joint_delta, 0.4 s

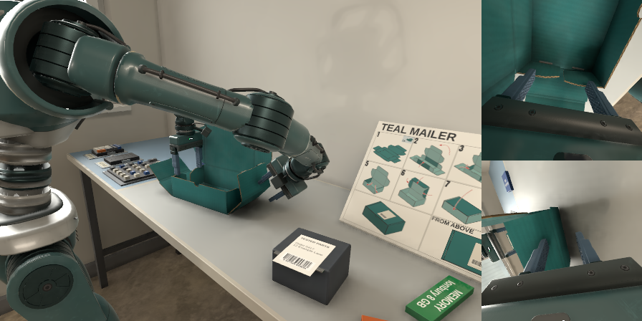R joints 65 41 -92 61 140 -57 -15, 536 -179 68, 3 77 -64, 12 -64 -76, 50. L joints 88 30 -114 94 86 -65 -15, 457 128 83, 1 -1 -100, -99 -16 0, 91. Torso joints 479. Base. Camera -92 -775 422, 63 72 -29, 75 -66 -2

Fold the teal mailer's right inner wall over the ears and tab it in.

R512495475598477614568500 L482494493482497513492501 B500500500
